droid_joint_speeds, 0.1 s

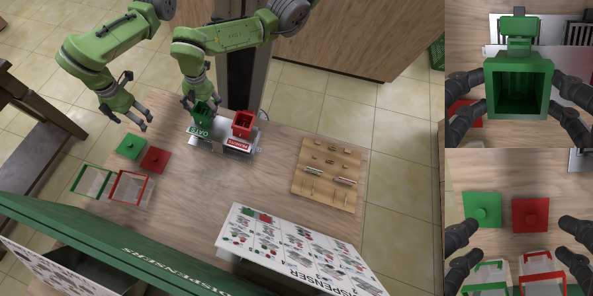R joints 0 -21 76 52 51 -135 -39, 483 -198 1002, 0 1 -100, 1 100 1, 80, tips 18 -48 146, 18 48 146, -18 48 146, -18 -48 147. L joints -38 -38 78 62 47 -130 -6, 350 -10 973, 0 1 -100, 1 100 1, 59, tips 18 37 146, 18 -38 146, -18 -38 146, -18 37 146. Torso joints 841. Base. Camera 712 217 1575, -37 -17 -91, -34 94 -4

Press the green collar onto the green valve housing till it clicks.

[0.00, -0.01, 0.00, 0.01, 0.00, 0.00, 0.00, 0.36, 0.000, 0.000, 0.000, 0.000, 0.000, 0.000, 0.000, 0.000, 0.000, 0.000, 0.000, 0.000, 0.00, -0.01, 0.02, 0.00, 0.01, -0.02, 0.01, 0.65, 0.000, 0.000, 0.000, 0.000, 0.000, 0.000, 0.000, 0.000, 0.000, 0.000, 0.000, 0.000, 0.002, 0.000, 0.000, 0.00]
